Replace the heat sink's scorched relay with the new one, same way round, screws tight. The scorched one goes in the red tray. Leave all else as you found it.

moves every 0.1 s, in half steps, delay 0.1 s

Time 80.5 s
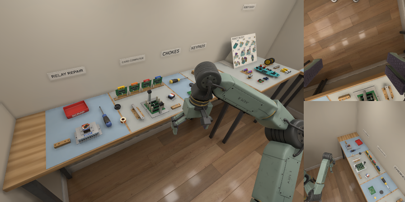C540 R543612342499600500401499487120e621595326

hold
R500496500
R500488500e500488500
R500476500e500474500
R500464500e500464500
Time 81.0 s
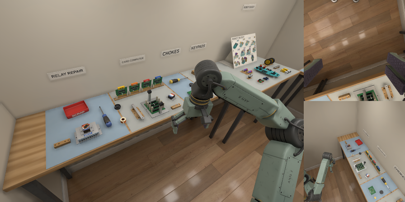C540 R543610342499600500401499487120e620594326

R500456500e499460499
R500452500e497456500
R500454500e499456501
R500456500e500458500
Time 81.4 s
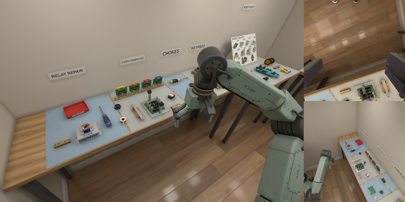C540 R543600342499600500401499487120e620585326

R500458500e500458500
R500458500e500458500
R500460500e500458500
R500460500e500458500
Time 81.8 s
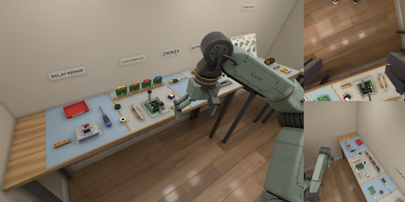C540 R543591342499600500401499487120e620576326

R500460500e500460500
R500460500e500460500
R500460500e500460500
R500460500e500460500
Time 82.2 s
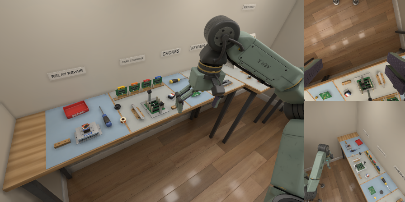C540 R543582342499600500401499487120e620567326

R500460500e500460500
R500460500e500460500
R500464500e501462501
R500472500e504464501
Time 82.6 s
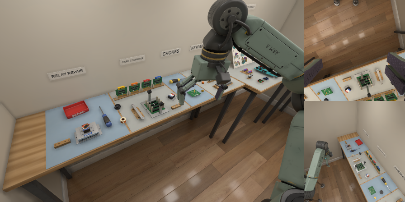C540 R543573342499600500401499487120e620558326

R500486500e504476501
hold
hold
R500498500
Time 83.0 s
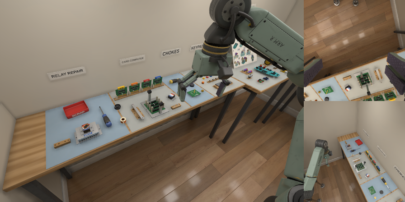C540 R543570342499600500401499487120e621553326

hold
hold
B501499501
B506497506
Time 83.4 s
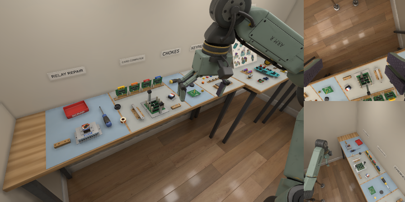C540 R543570342499600500401499487120e621553326

B515494514
B524491522
B532488530
B539485537
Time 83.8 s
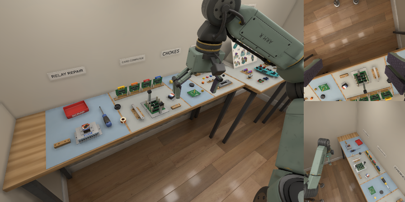C540 R538570347499600500402499482120e618553333

B546482543
B552480548
B557478553
B560478556
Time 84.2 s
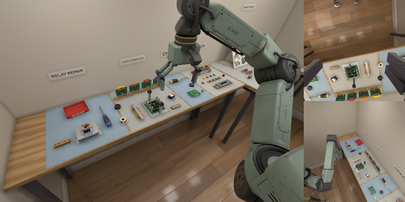C540 R524570360499600500405499469120e606553356

B562477558
B563477559
B563477558
B562478558
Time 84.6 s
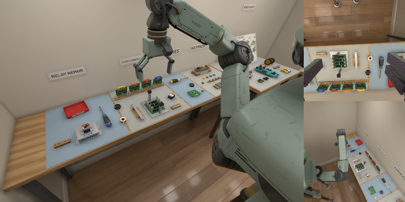C540 R503570375499600500412499452120e585553385

B561478557
B556479552
B552480548
B546482544
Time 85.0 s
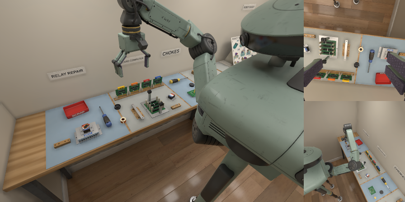C540 R482570385499600500421499438120e560553409

B539485537
B531488529
B523491521
B515494515
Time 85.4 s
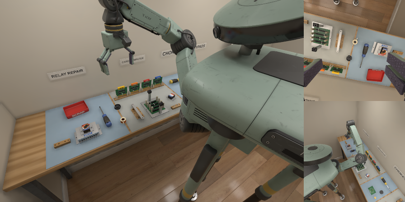C540 R467570389499600499428499430120e540553422

B506497507
hold
hold
hold
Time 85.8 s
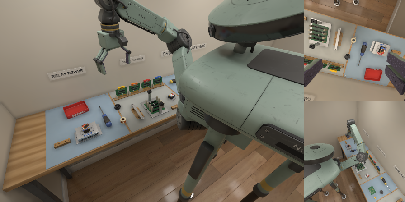C540 R465570389499600499430499429120e535553425

hold
hold
R511504514500506500460
R524510532500514500460
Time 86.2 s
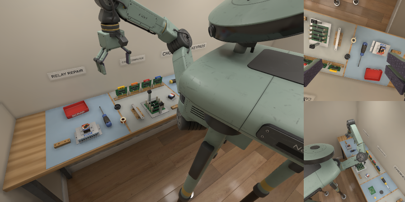C540 R465570390499600499429499429120e536553425

R542520558500524500460
R559526577500534500460
R567530588500540500460e592526515
R569530593499540499460e595524506
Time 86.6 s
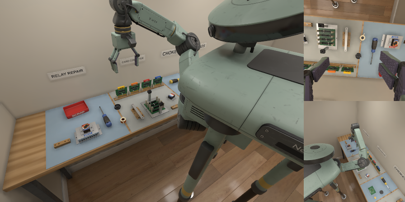C540 R475575404499600500416499446095e548557429

R572530595500540497465e592526500
R572532593501540499500e585526496
R570532594501542499500e581528492
R570530594500542500500e571526488
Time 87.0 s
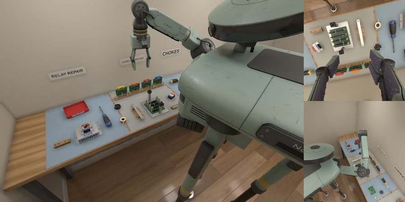C540 R491582424499600499403499474059e568563430

R570532594500542500500e573504471
R570530594501540499500e568494465
R572530593501540499500e552504475
R569530593501540499500
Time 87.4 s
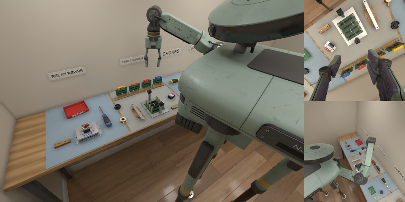C540 R507589445499600499400499506056e584566424

R567532594501540499500
R569532593501542499500
R569530593501542499500
R567530594503540500500
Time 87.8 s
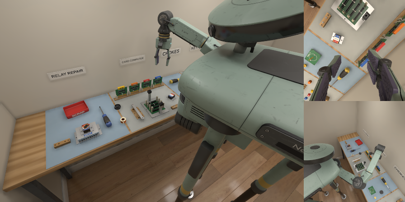C540 R522596466500600499407500538056e592570422

R567530594503540500500
R569530593501540499500
R569532595501540499500
R566532595503540500500
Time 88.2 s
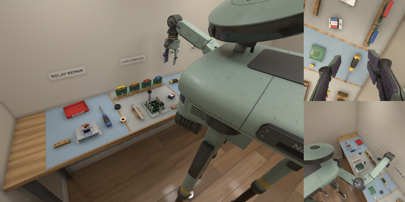C540 R538603487500600499423500564056e593574423

R560532587504538499500
R557536579503536497500
R537546556501524499500
R519556532503512500500
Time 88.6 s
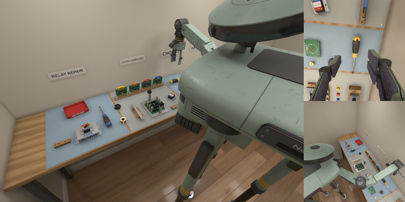C540 R552611505500600499444501583056e589577427

R504560516503504500500
R500564506
R497566500
R499566499
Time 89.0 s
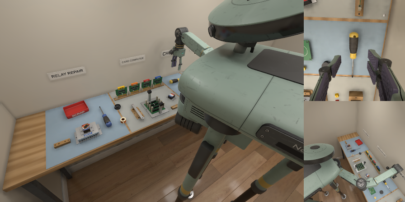C540 R553625508500600500447500585056e591584429

R497564500
R499558501
R500544500
R500528500
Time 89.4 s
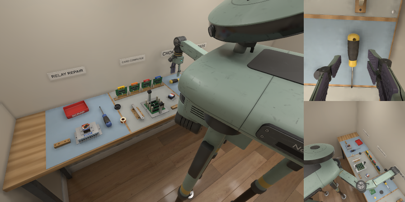C540 R553638508500600500447500585056e594591429

R499514499
hold
hold
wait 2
R500508497500502500500
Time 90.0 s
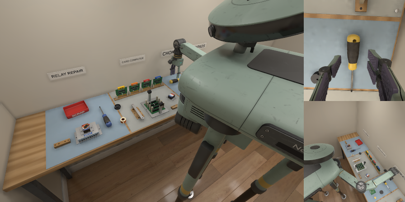C540 R553641508500600500447500585056e595593428

R499518496500504500500
R497534494500506500500
R496542493500506500500
R497544494
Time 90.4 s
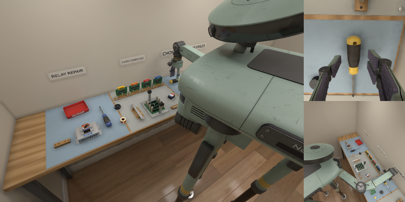C540 R553646507500600500450500586056e596595428

R499540499
R500530500
R500520500
R500508500
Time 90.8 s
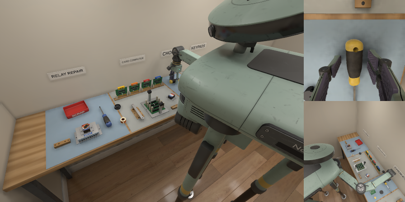C540 R552654506500600500450500587056e597599428

hold
R500498500500500500460
R500500500500500500460
R500500500500500500460
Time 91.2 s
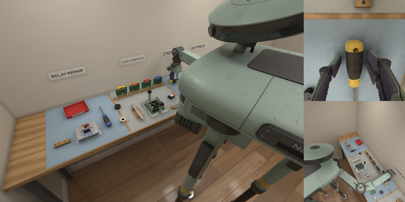C540 R552654506500600500450500587052e597600428

R500500500500500500460
R500500500500500500460
hold
hold
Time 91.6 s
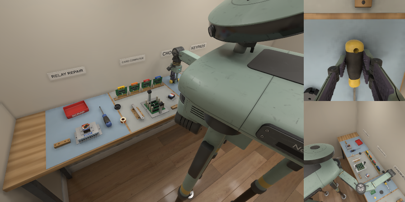C540 R552655506500600500450500587032e597600428

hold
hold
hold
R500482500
